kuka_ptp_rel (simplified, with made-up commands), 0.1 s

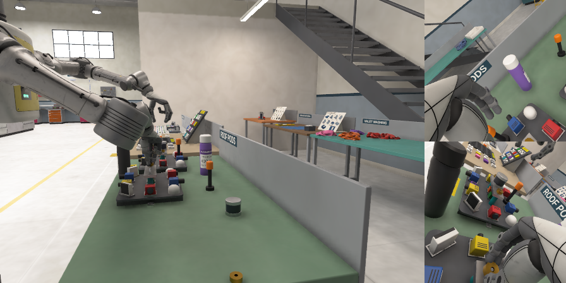R joints 55 26 -78 113 34 -61 43, 508 113 103, -1 1 -100, 52 86 0, 16, tips 16 34 134, 27 64 135, 12 67 136, -11 44 66. L joints 50 93 -62 124 66 -42 37, 586 391 259, 0 0 -100, -94 35 1, 45, tips 14 -20 134, 26 -81 136, 7 -82 136, -11 -43 71. Torso joints 764. Base. Camera 422 -1014 349, 30 94 -15, 95 -30 -1

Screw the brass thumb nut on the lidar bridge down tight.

R: PTP_REL {A1 0.31, A2 -0.06, A3 -0.04, A4 -0.05, A5 0.51, A6 -0.59, A7 0.16}
R: GRIP(0.3)
R: SET_thumb({thumb_x 0.1, thumb_y -3.4, thumb_z 2.8})
R: SET_index({index_x 1.2, index_y 2.3, index_z 0.8})
R: SET_middle({middle_x 0.2, middle_y 1.6, middle_z 1.1})
R: SET_ring({ring_x 0.0, ring_y 0.0, ring_z -1.0})
L: PTP_REL {A1 0.04, A2 -0.10, A3 -0.02, A4 -0.08, A5 0.02, A6 -0.06, A7 -0.03}
